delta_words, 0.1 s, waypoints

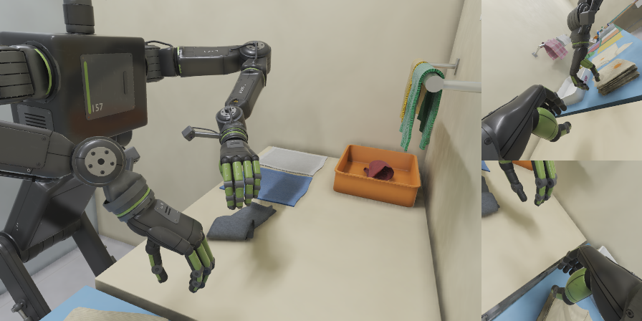R -79 364 457, 1 100 0, 100 -1 5, 34, tips 15 22 124, 21 71 125, 4 71 126, -12 72 121, -27 73 109. L 1 311 618, 12 86 -50, -5 51 86, 23, tips 15 -28 124, 21 -66 125, 4 -66 125, -13 -66 122, -27 -68 110. Base. Camera 1293, 2 34 94, 100 -5 0

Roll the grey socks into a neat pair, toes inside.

R down 1 tipaway 0t500500500i500500500m500500500r500501500l500500500 L right 20 down 5 away 6 tipaway 2 ccw 8 tipright 2 open 1t500500500i500500500m500501500r500500500l500500500 B500501500
